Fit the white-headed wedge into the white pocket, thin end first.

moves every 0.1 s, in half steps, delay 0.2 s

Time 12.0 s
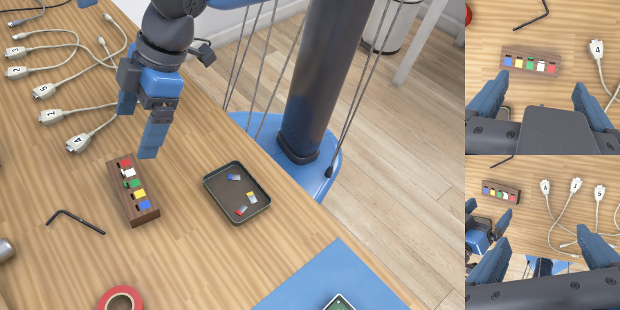C552 R442574377503599483419512558094e480537453 L467611344466591478452504588094e554554401

hold
hold
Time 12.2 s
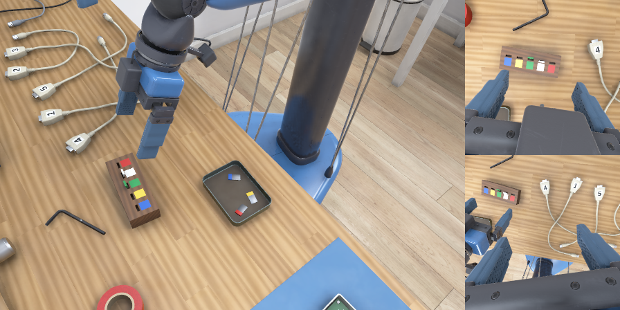C552 R443574377503599483419512558094e480537453 L467611344466591478452504588094e554554401

hold
hold
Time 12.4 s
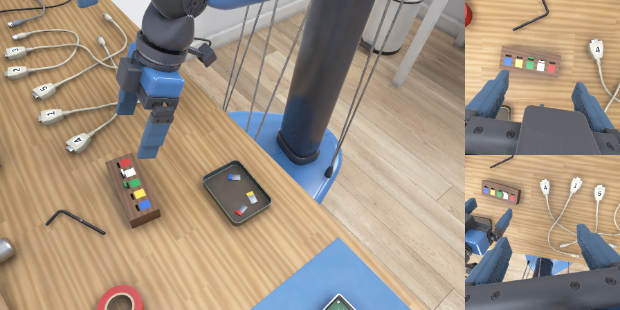C552 R443574377503599483419512558094e480537453 L467611344466591478452504588094e554554401

hold
hold
